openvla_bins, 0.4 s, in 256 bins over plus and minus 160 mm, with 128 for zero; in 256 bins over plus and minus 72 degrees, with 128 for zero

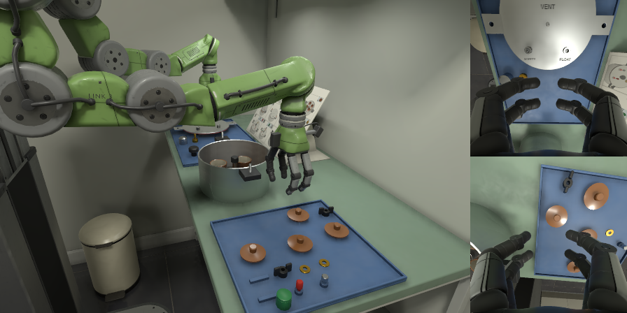R 130 63 724, -1 91 40, 45 36 -82, 55, tips 18 -35 146, 18 35 146, -18 35 146, -18 -36 146. L -106 -216 1268, 0 91 40, 95 -12 27, 24, tips 18 20 131, 18 -20 131, -18 -20 131, -18 20 131. Base. Camera 465, -1 -91 -41

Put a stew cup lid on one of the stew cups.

143 163 130 128 99 115 111 128 128 128 128 128 128 128 128 128 128 128 128 128 128 128 128 128 128 49 128 128 128 128 128 128 128 128 128 128 128 128 128 128 128
